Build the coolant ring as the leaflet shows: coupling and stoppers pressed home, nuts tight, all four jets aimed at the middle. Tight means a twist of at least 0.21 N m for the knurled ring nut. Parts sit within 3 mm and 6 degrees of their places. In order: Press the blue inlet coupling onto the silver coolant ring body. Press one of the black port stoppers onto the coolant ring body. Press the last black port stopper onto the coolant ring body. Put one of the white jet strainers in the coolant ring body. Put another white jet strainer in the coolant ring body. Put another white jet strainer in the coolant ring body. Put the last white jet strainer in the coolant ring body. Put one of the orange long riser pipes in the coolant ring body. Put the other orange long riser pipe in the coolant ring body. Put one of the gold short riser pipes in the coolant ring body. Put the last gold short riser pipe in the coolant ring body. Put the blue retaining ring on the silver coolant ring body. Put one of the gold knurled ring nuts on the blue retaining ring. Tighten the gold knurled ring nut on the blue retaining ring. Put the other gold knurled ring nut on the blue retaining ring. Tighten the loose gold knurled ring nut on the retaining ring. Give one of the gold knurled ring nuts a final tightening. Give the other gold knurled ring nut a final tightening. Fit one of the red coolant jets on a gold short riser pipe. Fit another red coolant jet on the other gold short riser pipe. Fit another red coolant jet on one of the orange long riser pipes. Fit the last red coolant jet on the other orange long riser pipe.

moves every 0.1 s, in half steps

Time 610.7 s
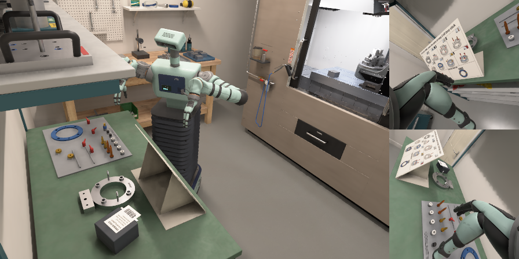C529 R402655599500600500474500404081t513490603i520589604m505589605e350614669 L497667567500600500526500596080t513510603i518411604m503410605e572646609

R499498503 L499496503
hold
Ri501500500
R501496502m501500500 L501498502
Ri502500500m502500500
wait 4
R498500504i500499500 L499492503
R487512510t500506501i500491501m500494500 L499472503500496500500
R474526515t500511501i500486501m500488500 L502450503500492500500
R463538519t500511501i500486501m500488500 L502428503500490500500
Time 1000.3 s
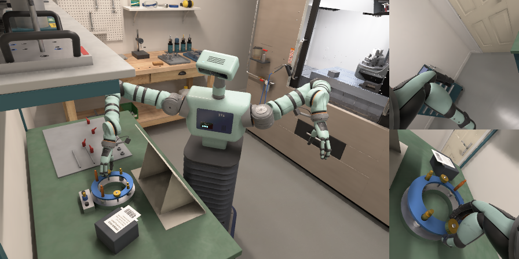C529 R408699494500600502486502401036t513515604i520564605m506564606e403632585 L628642472500600500480500598080t513510603i518411604m503410605e656609561

R496496497497412499500e494536506
R495496498497410499500
R497496504499404498500
R500496504499398498500
R503498501499394498500
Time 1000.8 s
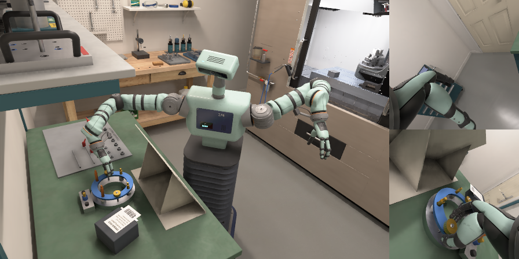C529 R407699494500600500569500428036t513515604i520564605m506564606e401650582 L627642472500600500480500598080t513510603i518411604m503410605e656608561

R504498498500404500500
R502496499500428500500
R501496502501454502500
R502496504501480502500
hold
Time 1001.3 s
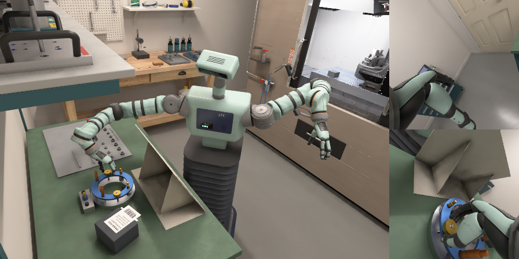C529 R407699493501600499595499468036t513515604i520564605m506564606e402658568 L627642471500600500480500598080t513510603i518411604m503410605e656608561

hold
hold
Rt500505500i500495500m500494499
hold
Rt500505500i500495500m500494500
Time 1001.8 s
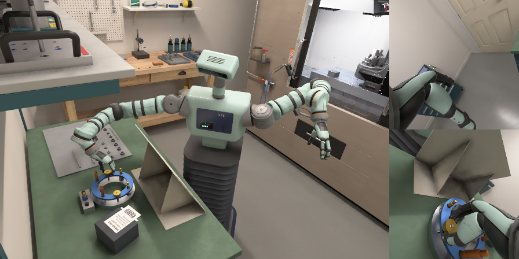C529 R407699493501600500595499468028t513519604i520560605m506559605e402658568 L627642471500600500480500598080t513510603i518411604m503410605e656608561

Rt500504500i499495500m500495500
Rt500499500i500495500m500496500
Rt500499500i500499500m500499500
Rt501507499i499497499m499497499
Rt501516496i499493498m499493497
Rt502521494i498490497m499490496
Rt502519494
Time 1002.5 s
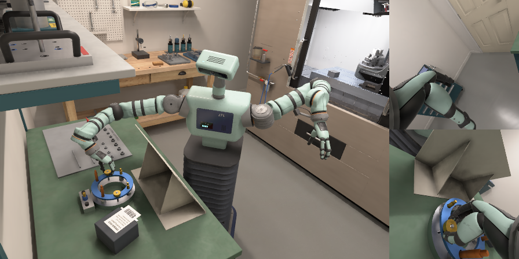C529 R407699493501600500595499468023t512522604i520557605m505557605e402658568 L627642472500600500480500598080t513510603i518411604m503410605e656608561

R501496502500520500500t502519494i498489497m500489496
R501496502502564499500
R502498504502596499500
R502498504500606500500
R502496504498606501500
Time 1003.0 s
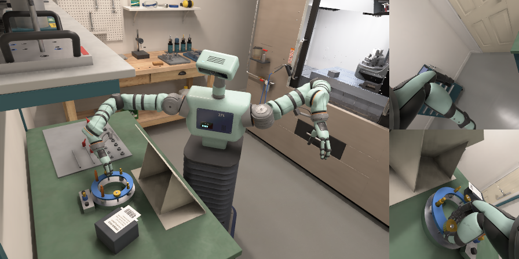C529 R407699493501600501549501413022t512522604i520557605m505556605e401650582 L627642472500600500480500598080t513510603i518411604m503410605e656608561

R501498502498602501500
R504498503500596500500
R505498504499592498500
R504498503499590498500
R504498503500596500500
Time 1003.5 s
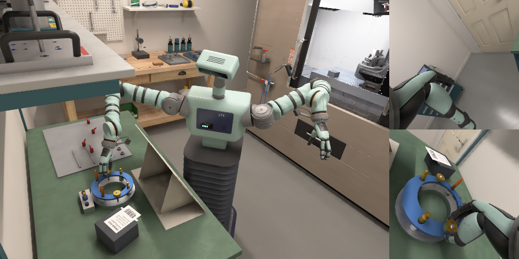C529 R408699493502600501462501407022t511522604i520556605m505557605e402632585 L627642471500600500480500598080t513510603i518411604m503410605e656608561

R502498504500602500500
R503496501498588501500
R503496501499562503500
R503496501501534502500
hold
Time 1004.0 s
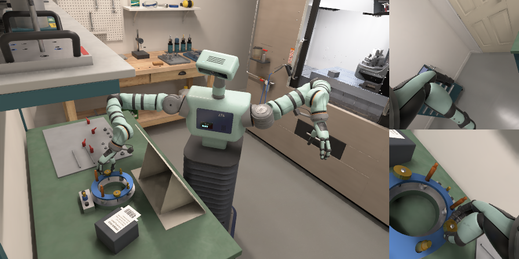C529 R408699493501600499417501444022t512522604i520557605m505557605e400646577 L627642471500600500480500598080t513510603i518411604m503410605e656608561

hold
R504496503500532500500
R503498501500564500500
R503498501500572500500
R503496501503568501500
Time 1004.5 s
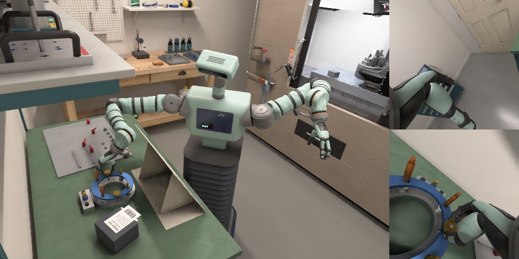C529 R408699493501600499401501485022t512522604i520557605m505557605e401650568 L627642471500600500480500598080t513510603i518411604m503410605e656608561

R503496501503542501500
R503496501500514500500
hold
hold
R503496501500498500500t502514497i499492498m500492498
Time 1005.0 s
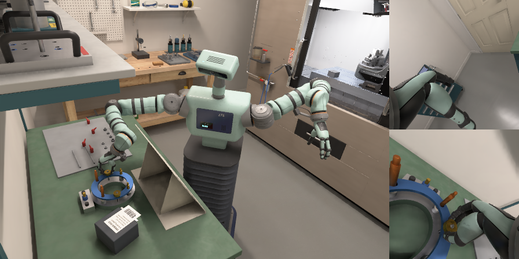C529 R408699493501600499400501497022t512522604i520557605m505557605e402651563 L627642472500600500480500598080t513510603i518411604m503410605e656608561

R503496501500494500500t501505499i500497499m500497499
R504496503500484500500t500499500i500501500m500501500
R504498503500470500500t500499500i500501500
R504498503500440500500t499498500i500502500m500502500
R502498504500412500500t499497500i500502500m500502500
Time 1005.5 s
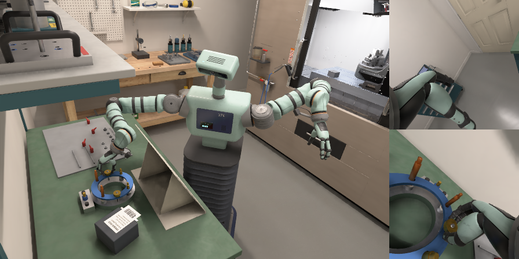C529 R408699493501600500407501462028t512520604i521560606m505560606e401650570 L627642471500600500480500598080t513510603i518411604m503410605e656608561

R502496504497400499500t500495500i499505500m500505500
R501496502497398499500m500504499e505444572
R501496502500398500500
R499496503500398500500t501498500i500501500
R498496501497402499500m501500500
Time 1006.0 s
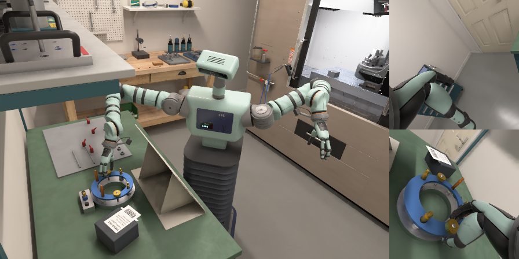C529 R408699494500600502479502402036t512516604i520564606m505564605e402635586 L627642472500600500480500598080t513510603i518411604m503410605e656608561

R497496499496408497500
R496496500497408499500
R496496502499402498500
R499496503499398498500
R503498501499398498500
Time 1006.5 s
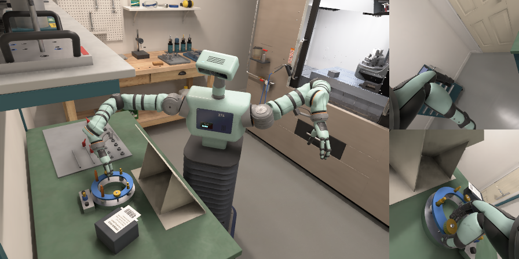C529 R407699494500600500565500424037t513515604i520564606m506564605e401650583 L627642472500600500480500598080t513510603i518411604m503410605e656608561

R503498501501416497500
R503496501502440499500
R504496503501466502500
R504496503
hold
